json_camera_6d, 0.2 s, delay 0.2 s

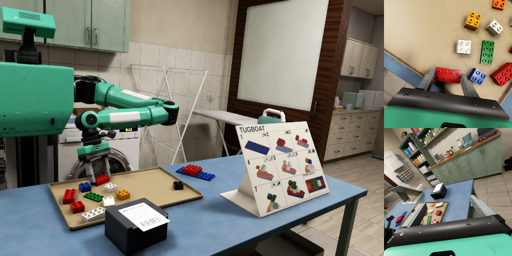R -560 21 695, 87 41 -29, -47 45 -76, 110. L -336 178 1021, 21 98 3, -48 13 -87, 63. Base. Camera 431, 8 -98 -20
{"right": {"position": [-0.560, 0.021, 0.695], "rotation": [0.176, -0.795, -0.581, -0.468, 0.452, -0.759], "gripper": 0.110}, "left": {"position": [-0.336, 0.178, 1.021], "rotation": [0.850, -0.166, -0.501, -0.483, 0.135, -0.865], "gripper": 0.063}, "base": [0.000, 0.000, 0.000]}

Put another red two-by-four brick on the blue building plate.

{"right": {"position": [-0.560, 0.021, 0.695], "rotation": [0.176, -0.795, -0.580, -0.468, 0.451, -0.760], "gripper": 0.110}, "left": {"position": [-0.326, 0.146, 1.020], "rotation": [0.850, -0.165, -0.501, -0.483, 0.136, -0.865], "gripper": 0.053}, "base": [0.000, 0.000, 0.000]}
